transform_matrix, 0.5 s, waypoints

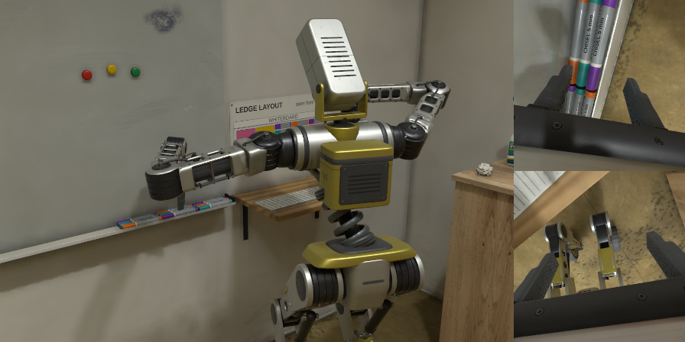R 280 -140 184, 0 0 -100, 0 -100 0, 110. L 319 456 63, 34 2 -94, -88 -35 -32, 64. Base. Camera -1252 564 608, 93 -23 -28, -24 -97 -1
right matrix: 1.000 0.000 0.000 0.280 0.000 -1.000 0.000 -0.140 0.000 0.000 -1.000 0.184; gripper: 0.110
left matrix: 0.332 -0.881 0.338 0.319 -0.938 -0.346 0.021 0.456 0.099 -0.324 -0.941 0.063; gripper: 0.064
base: 0.000 0.000 0.000

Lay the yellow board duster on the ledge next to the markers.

right matrix: 1.000 0.000 0.000 0.280 0.000 -1.000 0.001 -0.140 0.000 -0.001 -1.000 0.184
left matrix: 0.282 -0.905 0.317 0.378 -0.917 -0.351 -0.187 0.275 0.281 -0.238 -0.930 0.078
